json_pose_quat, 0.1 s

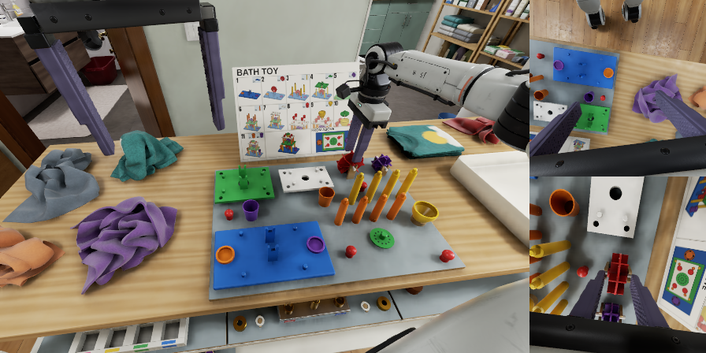R 547 -501 96, 0 0 -100, 96 -29 0, 44. L 440 -25 355, 0 0 -100, 0 100 0, 128. Base. Head -24 43. Camera 146 -34 519, 67 -30 -68, -41 -91 0
{"right": {"position": [0.547, -0.501, 0.096], "rotation": [0.001, -0.804, -0.595, 0.000], "gripper": 0.044}, "left": {"position": [0.440, -0.025, 0.355], "rotation": [0.000, 0.000, 1.000, 0.000], "gripper": 0.128}, "base": [0.000, 0.000, 0.000], "head": [-0.421, 0.750]}

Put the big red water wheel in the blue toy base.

{"right": {"position": [0.547, -0.500, 0.082], "rotation": [-0.001, -0.804, -0.595, -0.002]}, "head": [-0.424, 0.750]}
